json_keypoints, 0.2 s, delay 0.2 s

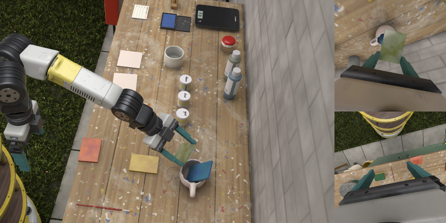R 506 -85 295, 0 0 -100, 0 100 0, 110. L 933 50 164, 72 -6 -69, 43 82 38, 69. Camera 861 -637 1211, 0 63 -78, 99 10 7
{"right": {"points": [506.0, -84.5, 414.9, 505.7, -149.6, 294.9, 505.8, -19.6, 294.9]}, "left": {"points": [846.3, 56.6, 246.8, 951.7, 86.7, 180.6, 913.5, 13.2, 146.8]}}

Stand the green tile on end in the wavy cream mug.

{"right": {"points": [505.7, -84.2, 415.0, 505.5, -149.3, 295.0, 505.6, -19.3, 295.0]}, "left": {"points": [858.3, 55.4, 235.7, 966.6, 78.7, 174.6, 943.5, 3.8, 157.7]}}
